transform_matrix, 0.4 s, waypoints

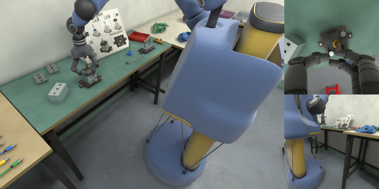R 587 273 890, 0 0 -100, -47 -88 0, 3, tips 0 -16 159, 15 16 161, -15 3 155. Base. Camera -19 752 1420, 33 -64 -69, -87 -49 4
matrix: 0.881 -0.473 0.004 0.587 -0.473 -0.881 0.003 0.273 0.002 -0.004 -1.000 0.890; gripper: 0.003; thumb: 0.000 -0.016 0.159; index: 0.015 0.016 0.161; middle: -0.015 0.003 0.155
base: 0.000 0.000 0.000

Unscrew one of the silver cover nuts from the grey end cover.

matrix: 0.264 -0.964 0.004 0.592 -0.964 -0.264 0.003 0.278 -0.002 -0.005 -1.000 0.890; gripper: 0.013; thumb: 0.000 -0.019 0.159; index: 0.015 0.018 0.161; middle: -0.015 0.015 0.159
